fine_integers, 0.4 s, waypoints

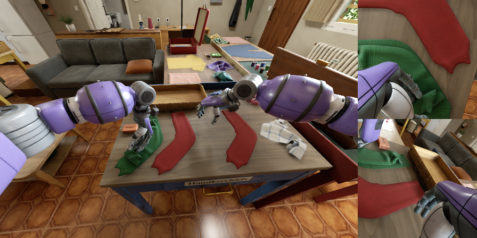R 562 -169 877, 0 0 -100, 70 71 0, 53, tips 15 13 124, 21 80 125, 4 81 125, -13 80 122. L 448 146 851, -63 56 -53, -40 35 84, 33, tips 15 -24 124, 21 -70 126, 4 -73 126, -12 -71 121. Base. Head -5 45. Camera 181 -7 1267, 70 -6 -71, -9 -100 0
56178,-16872,87735,11976,29043,-48,5257,1486,1284,12412,2122,8016,12549,369,8066,12487,-1254,8047,12168,44797,14572,85061,10043,-22381,-12330,3304,1520,-2356,12436,2119,-7004,12580,394,-7316,12558,-1231,-7059,12116,0,0,0,-868,7858

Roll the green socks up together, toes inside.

56174,-16877,87735,11977,29042,-49,5248,1502,1283,12428,2140,8056,12568,381,8108,12469,-1251,8052,12164,45202,14226,86606,10370,-23155,-11337,3154,1515,-2369,12436,2122,-6996,12582,375,-7074,12556,-1228,-7067,12113,-7,9,1,-874,7886
